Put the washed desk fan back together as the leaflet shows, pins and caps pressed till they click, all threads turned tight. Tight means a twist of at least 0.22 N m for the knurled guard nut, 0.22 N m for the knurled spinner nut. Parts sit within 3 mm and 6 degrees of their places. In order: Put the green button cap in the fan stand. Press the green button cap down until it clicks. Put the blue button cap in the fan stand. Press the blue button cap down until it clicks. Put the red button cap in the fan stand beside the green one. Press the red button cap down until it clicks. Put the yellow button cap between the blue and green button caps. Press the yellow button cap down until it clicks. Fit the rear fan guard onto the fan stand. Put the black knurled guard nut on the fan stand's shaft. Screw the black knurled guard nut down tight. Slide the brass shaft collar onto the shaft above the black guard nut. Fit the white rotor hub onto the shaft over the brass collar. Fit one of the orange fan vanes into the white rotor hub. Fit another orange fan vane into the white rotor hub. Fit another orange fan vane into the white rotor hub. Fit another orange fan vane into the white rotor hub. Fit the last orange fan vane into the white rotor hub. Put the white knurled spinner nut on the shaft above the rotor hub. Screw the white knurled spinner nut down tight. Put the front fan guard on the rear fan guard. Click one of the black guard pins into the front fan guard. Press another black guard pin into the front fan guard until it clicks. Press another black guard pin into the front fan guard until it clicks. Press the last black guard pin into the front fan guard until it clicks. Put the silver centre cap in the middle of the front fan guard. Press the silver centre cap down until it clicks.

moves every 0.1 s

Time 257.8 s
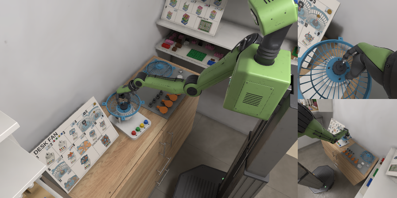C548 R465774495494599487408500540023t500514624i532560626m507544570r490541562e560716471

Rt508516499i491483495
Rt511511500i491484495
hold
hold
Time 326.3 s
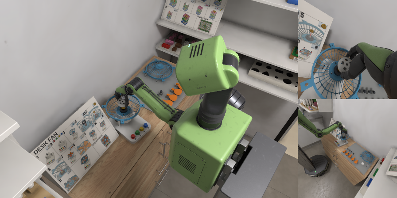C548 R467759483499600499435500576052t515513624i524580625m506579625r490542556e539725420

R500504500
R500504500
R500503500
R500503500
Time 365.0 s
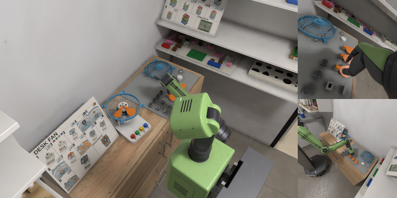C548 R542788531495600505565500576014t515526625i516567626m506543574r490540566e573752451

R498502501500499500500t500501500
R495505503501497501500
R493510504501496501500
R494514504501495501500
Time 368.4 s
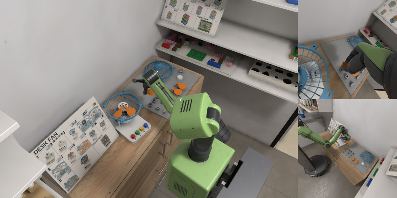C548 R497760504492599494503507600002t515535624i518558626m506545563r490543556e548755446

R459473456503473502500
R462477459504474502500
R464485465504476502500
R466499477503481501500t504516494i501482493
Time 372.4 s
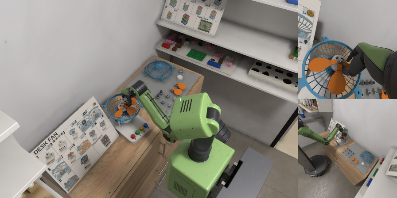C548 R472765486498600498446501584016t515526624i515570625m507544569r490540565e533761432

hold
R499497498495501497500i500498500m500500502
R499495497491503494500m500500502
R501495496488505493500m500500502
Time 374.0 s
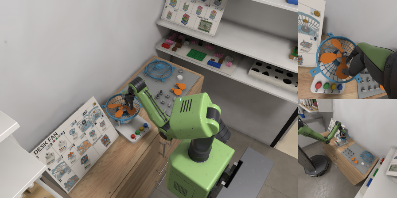C548 R476762478508598482450519585015t515526624i515568625m506544574r490540566e529758433

R501484500504497502500
R503478504507499504500
R507475511509502505500
R514486521506509504500
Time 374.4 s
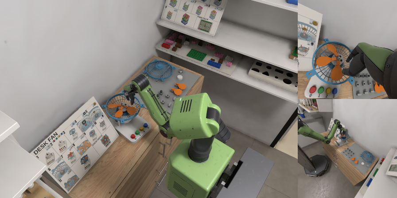C548 R477753480502600492449508585015t515526624i515568625m506544574r490540566e530757435

R520502531502516501500
R527518539498521499500
R532526543496525498500
R536528542496526497500
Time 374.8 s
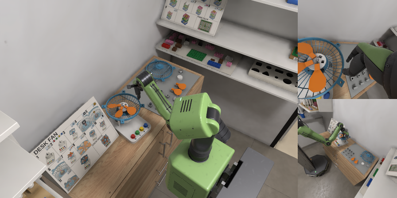C548 R489760497500599489480511597015t515526624i515568625m506544574r490540566e539755442

R539527540497525497500
R542525539498525498500
R545523537499525498500
R548521535500525498500
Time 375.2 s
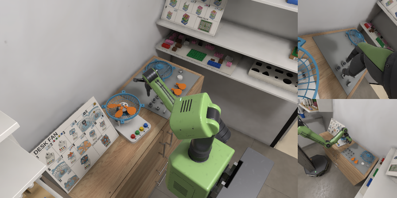C548 R507770513499599486517514598015t515526624i515568625m506544574r490540566e550753449

R550519533501524498500
R551517531502524498500
R553514529503524498500
R555512528504523498500
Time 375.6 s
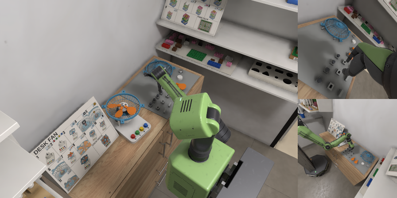C548 R528777526498599489550510586015t515526624i515568625m506544574r490540566e560749454

R556510526504522497500
R556509524504522497500
R555509522505520498500
R549512521505514498500
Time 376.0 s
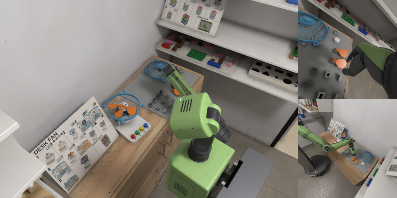C548 R551782537499600496574504567015t515526624i515568625m506544574r490540566e569745457

R540515520505508498500
R525515515503502499500
R512513510502498499500
R503507504
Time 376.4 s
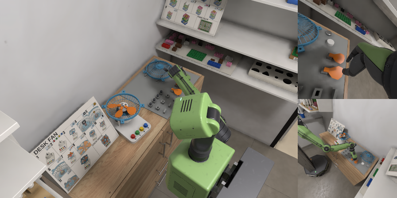C548 R561788543500600500575500566015t515526624i515568625m506544574r490540566e573743458

hold
hold
hold
hold
B500500504
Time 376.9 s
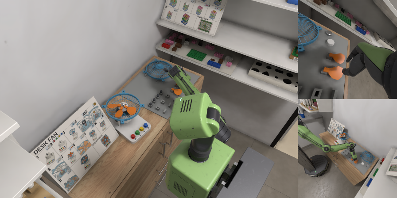C548 R561788543500600500575500566015t515526624i515568625m506544574r490540566e573743458

B500500512
B500500520
B500500518
R499500500
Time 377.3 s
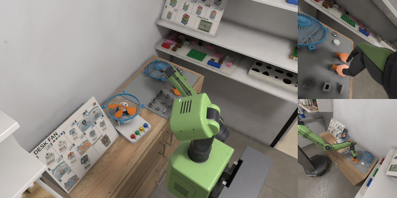C548 R553788543500600500573500569015t515526624i515568625m506544574r490540566e568743459

hold
hold
hold
hold
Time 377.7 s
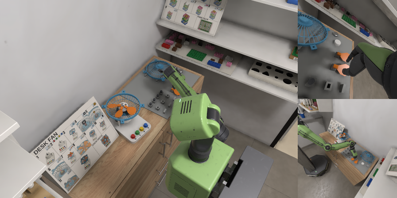C548 R552788543500600500572500569015t515526624i515568625m506544574r490540566e568743459

hold
R496503503500496500500t500503499i500497499
R491507506500491500500t501509498i501492498m500500498r500500498
R489511507500489500500t501504499i501497499m501500500r500499500
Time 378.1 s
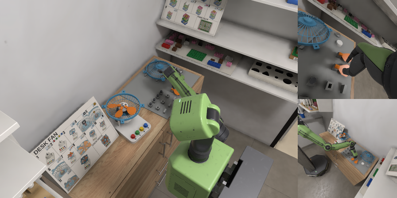C548 R550789544500600500568500574010t515529624i515565624m506544574r490540565e567743459

R491514506500490500500t501507499i501493499m500500498r500500498
R495515504500493500500t501511497i502489497m500500497r500500497
R498515502501496500500t501512497i502488497
R499514500501497500500t499492502i499508502m500500502r500500502
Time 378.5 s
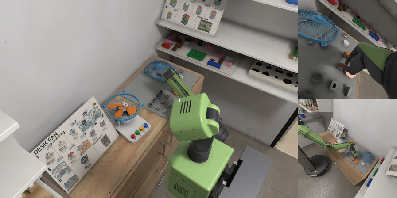C548 R548795546500600500560500580000t516538622i517556622m506544571r490540563e565744458

R500512499500497500500m500500502r500500504
R500510499t499485504i498512503m500500502
Rt499489502i499504501m500500502
Rt500497500
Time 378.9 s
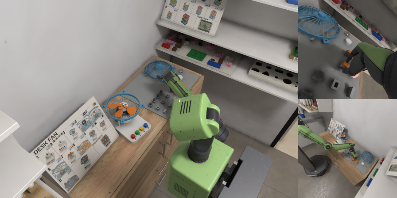C548 R548799546500600500557500582013t515527625i516566625m506544573r490540566e565745458

hold
Rt500501500
hold
Rt500505500i500494500
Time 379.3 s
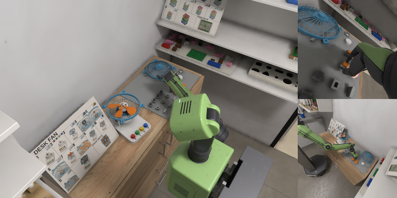C548 R548799546500600500557500582014t515527624i515567626m506544574r490540566e565745458

hold
Rt500505500i500494500
Rt500504500i500496500
Rt500504500i500499499
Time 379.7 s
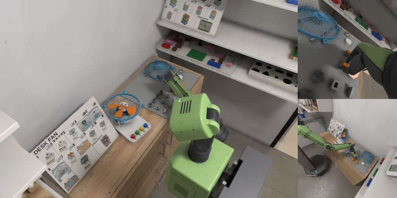C548 R548799546500600500557500582006t515531624i515562626m506544574r490540566e565745458

Rt500501500i501496499
Rt500506498i501490497m500500499r500500499
Ri501491498m500500497r500500497
R500497500500501500500t500507498i501492498
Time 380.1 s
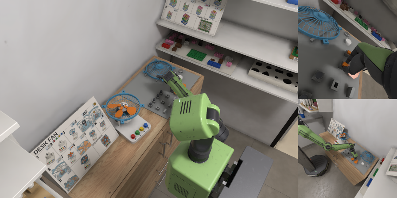C548 R548798546500600500557500582003t515533624i516558625m506544573r490540565e565745458

R499492499500502500500t501508498i501492498m500500497r500500497
R498482499500503500500t501510497i502491497m500500497r500500497
R496471499500503500500t501511497i502489497m500500497
R486463496499501500500t501512497i502487496m500500497r500500497
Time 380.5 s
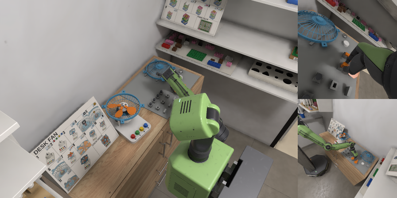C548 R547793546500600500560500580002t515534624i516558625m506544570r490540562e565743459

R472461490497496500500t502513496i502486495m500500497r500501498
R459467483496490500500t502515495i502485494m500500497r500501498
R450476478496485501500
R446483475496482501500t502517494i503484494m500500497r500501498
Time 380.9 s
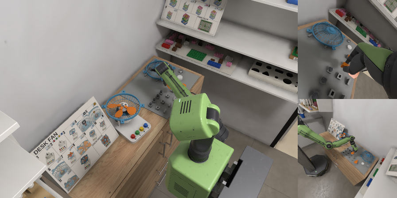C548 R532778540500600496550504587002t515534624i516557625m507544566r490541559e560743459

R445485473497480501500
R446484471497479501500
R447483468497479501500t502517494i502483493m500501498r500501498
R449480466498479501500
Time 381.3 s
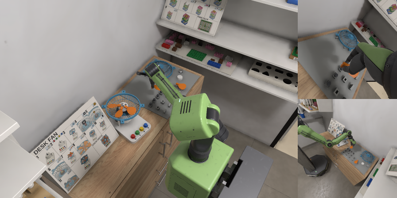C548 R509771527501600492522508597002t515534624i516558626m507544564r490542557e551747455

R451478464499479501500
R454476463500478501500
R456475461501478502500
R459474458501478502500
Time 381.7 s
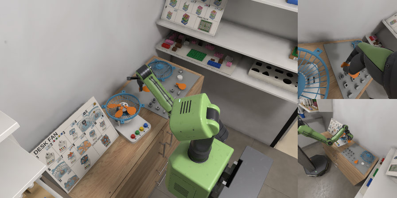C548 R490761512502600492490508599002t515534624i516557625m507545563r490543556e540749450

R462472457502478501500
R465475457503477502500
R469481457503478502500
R476496462503482501500
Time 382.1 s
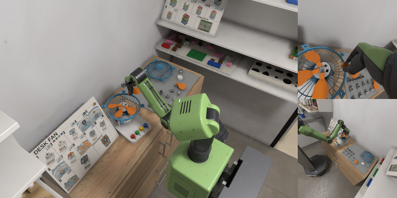C548 R476751494501600497458503591002t515534624i516557625m507545563r490543556e530752443

R485514473502487501500
R491524484501492501500
R496522493
R499515498
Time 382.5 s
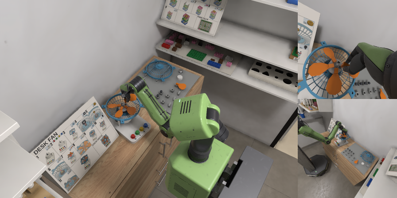C548 R472758486500600500447500585002t515534624i516557625m507545563r490543556e531758436

hold
hold
hold
R499501500501497499500
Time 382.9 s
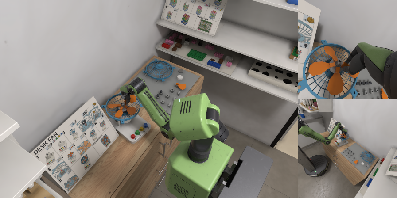C548 R472760486500600500447500585002t515534624i516557625m507545563r490543556e531759435

R498503501502494497500
R498504501
R499504501
R500504500
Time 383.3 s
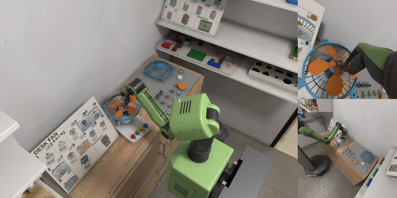C548 R471761487503600502442500582002t515534624i516557625m507545563r490543556e531759435

R501505500
R501505500t503516494
R500505500
R500505500
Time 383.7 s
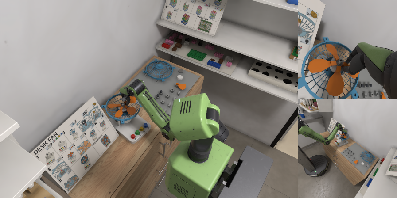C548 R471763487503600502443500582002t515534624i516557625m507545563r490543556e532760434

R500505499
R500504499
R500502500
R500502500
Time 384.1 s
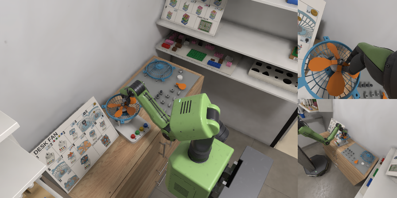C548 R471765487503600502443500582002t515534624i516557625m507545563r490543556e533761434

hold
hold
Rt502513496i502487495
Rt501504499i501496499
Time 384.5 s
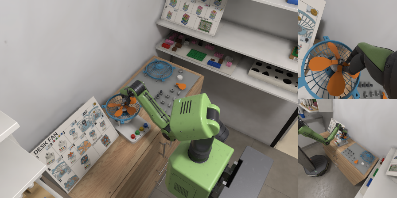C548 R471765487503600502443500582002t515534624i516557625m507545563r490543556e533761434

Rt500499500i500501500
Rt500498500i500502500
Rt500497500i499503500
R499502500500499500500t500496500i499504500
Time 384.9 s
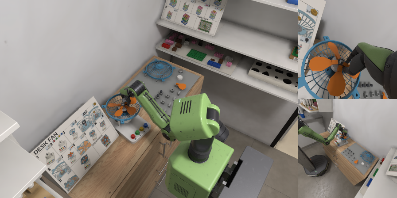C548 R471765487503600502443500582006t515531624i516559625m507545563r490543556e533761434

Rt500492500i499509500m500499505r500498504
Rt500492500i499511500m500499504r500499505
R500501500500500500500t500492500i499511500m500499508r500499506
Rt500499500i499506500m500500504r500499506
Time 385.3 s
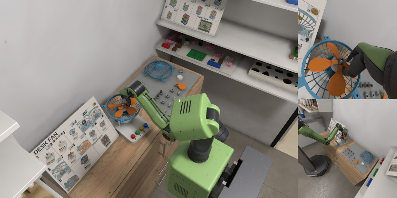C548 R471765487503600502442500582019t515523624i515570625m507544569r490541561e533761433

Rt500503500i500499500m500501504r500499505
Ri500496500m500500502
R500499500499500499500
R500497499495502497500m499500502
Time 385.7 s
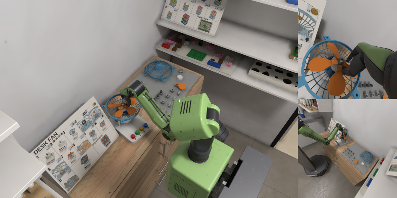C548 R471765487504600501442502582015t515526624i515568625m507544572r490541565e533761434

R500496497491504494500m499500502
R502495496489506493500
R504496495489506493500m500500502
R505498495493505495500
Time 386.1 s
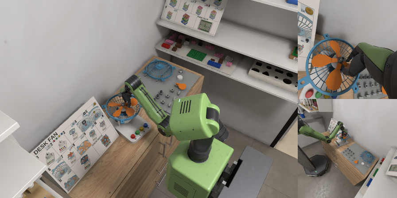C548 R473763485513598485450519584016t515526624i514570626m506544574r490541565e527755437

R505500494
R505500491i501496500
R505500490i501495500
R503500489500498500500i501494499
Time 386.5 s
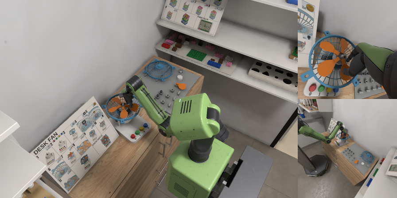C548 R476763482513598484451521585014t515526624i515568626m506544574r490541565e528756437

R501500488501497500500i501495499
R499500488501496501500
R500500490501496501500i500501500
R500500494501496500500
